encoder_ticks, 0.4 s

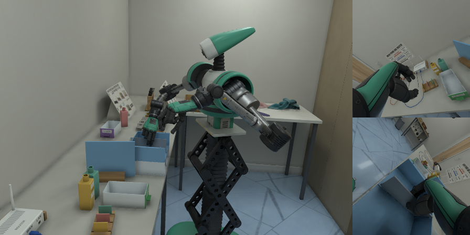R joints 47 50 -71 126 50 -53 -7, 365 -27 133, 23 -3 -97, 25 97 3, 1, tips 15 39 124, 23 55 125, 6 55 125, -10 42 60, -21 41 54. L joints -32 55 63 131 76 -69 4, 379 427 373, 34 -2 -94, -94 9 -34, 26, tips 15 -26 125, 23 -67 125, 7 -67 125, -10 -41 66, -22 -39 59. Torso joints 386. Base. Camera 627 1395 719, -26 -92 -29, -96 26 4
2587,2618,1240,3479,2616,1449,1974,1,15,39,124,23,55,125,6,55,125,-10,42,60,-21,41,54,1678,2677,2766,3533,2913,1265,2099,26,15,-26,125,23,-67,125,7,-67,125,-10,-41,66,-22,-39,59,386,0,0,2048

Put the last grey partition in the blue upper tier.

2580,2614,1235,3470,2607,1457,1972,0,15,42,123,24,54,125,6,53,124,-10,41,60,-21,41,54,1678,2677,2766,3533,2913,1265,2099,26,15,-26,125,24,-67,126,7,-67,125,-10,-41,66,-21,-39,59,386,0,0,2048
